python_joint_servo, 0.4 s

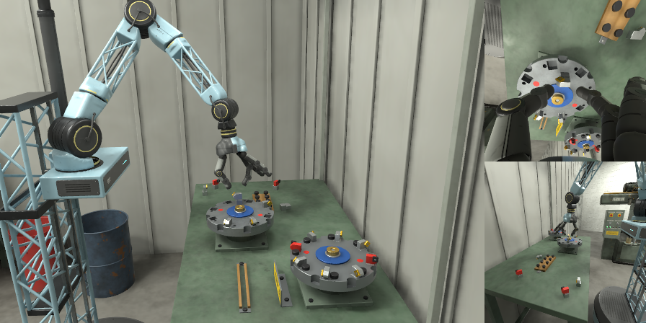R joints -53 36 -49 123 37 31 -37, 613 81 1046, 12 -13 -98, 96 28 8, 41, tips 0 -33 176, 30 116 164, 0 31 178, -30 124 157. Torso joints 623. Base. Camera 631 -1371 1595, 0 95 -31, 100 -1 -3
arm.servo_j([-0.920, 0.631, -0.860, 2.145, 0.640, 0.544, -0.646])
arm.gripper.move(0.041)
arm.move_thumb(0.000, -0.033, 0.176)
arm.move_index(0.030, 0.116, 0.164)
arm.move_middle(0.000, 0.031, 0.178)
arm.move_ring(-0.030, 0.124, 0.157)
torso.move(0.623)
base.move(0.000, 0.000, 0.000)

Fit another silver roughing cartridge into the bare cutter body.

arm.servo_j([-0.715, 0.579, -0.732, 2.152, 0.795, 0.576, -0.889])
arm.move_index(0.030, 0.121, 0.160)
arm.move_middle(0.000, 0.032, 0.178)
torso.move(0.624)
